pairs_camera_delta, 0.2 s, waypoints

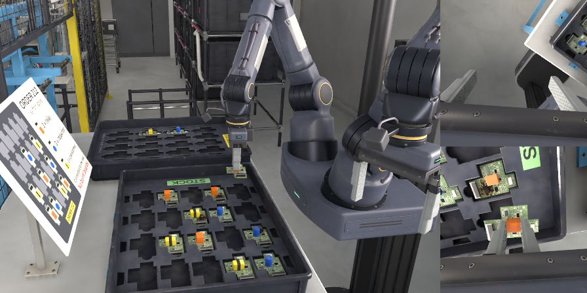R 47 51 1199, -1 92 39, -3 -39 92, 20. L 274 100 669, -1 92 39, -61 -32 73, 110. Base. Camera 624, 1 -92 -39

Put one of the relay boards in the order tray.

R: position x=-10 y=-34 z=+37 rotation rx=+0.0 ry=+7.8 rz=+3.3 grip=-8 | L: position x=+0 y=+0 z=+0
